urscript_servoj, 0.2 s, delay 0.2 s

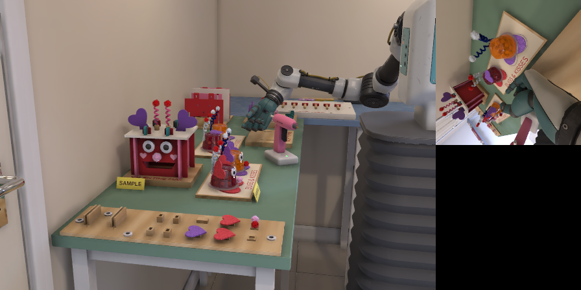R joints 11 50 93 98 -68 90, 498 -322 96, 26 96 -1, 40 -12 -91, 14, tips 15 25 125, 15 65 126, 6 43 74, -10 40 66, -21 39 60. Torso joints 360. Base. Camera 293 1202 434, 19 -95 -27, -98 -20 0
servoj([0.1834, 0.8769, 1.6184, 1.7018, -1.1945, 1.5684])
rq_move(219)
set_thumb([0.015, 0.025, 0.125])
set_index([0.015, 0.065, 0.126])
set_middle([0.006, 0.043, 0.074])
set_ring([-0.010, 0.040, 0.066])
set_little([-0.021, 0.039, 0.060])
set_torso([0.360])
set_base([0.000, 0.000, 0.0000])

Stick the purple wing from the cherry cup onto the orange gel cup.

servoj([0.6089, 0.4866, 1.3412, 1.0531, -1.6656, 2.2319])
rq_move(255)
set_thumb([0.015, 0.036, 0.122])
set_index([0.016, 0.056, 0.123])
set_middle([0.006, 0.043, 0.073])
set_ring([-0.010, 0.040, 0.065])
set_little([-0.021, 0.039, 0.059])
set_base([0.000, 0.000, 0.0002])
